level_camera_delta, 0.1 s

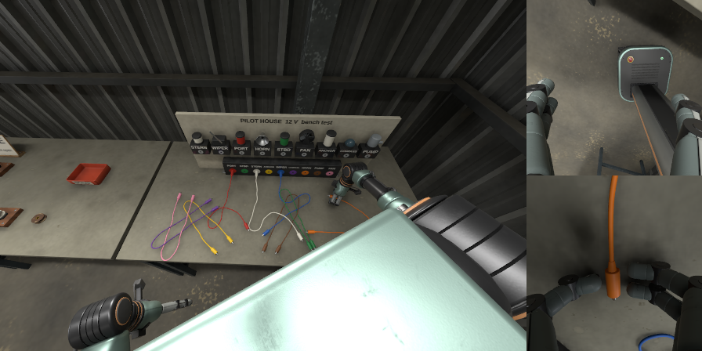R 359 797 447, -5 100 2, -39 0 -92, 25, tips 0 -22 129, 12 20 131, -12 20 131. L -302 667 -19, 1 100 0, 93 -1 36, 126, tips 0 75 145, 12 -74 147, -12 -74 147. Base. Head -26 53. Camera 799, 0 80 60, 100 0 0

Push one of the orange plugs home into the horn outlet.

R500500500500500500491t500504500i500495500m500496500 L500500500 B500500500
